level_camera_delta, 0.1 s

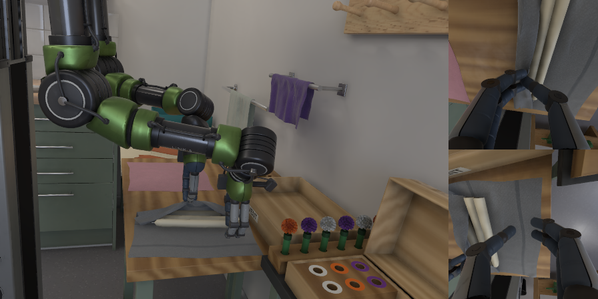R 57 395 737, -3 99 13, 23 13 -96, 24, tips 0 -21 146, 12 20 147, -12 20 147. L -50 383 855, -3 99 14, 20 14 -97, 0, tips 0 4 145, 12 -3 147, -12 -1 146. Camera 455, 3 28 96, 99 -10 0

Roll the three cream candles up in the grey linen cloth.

R500500500500500500499t500500500i500500500m500500500 L501497492t500482490i500515492m500513493
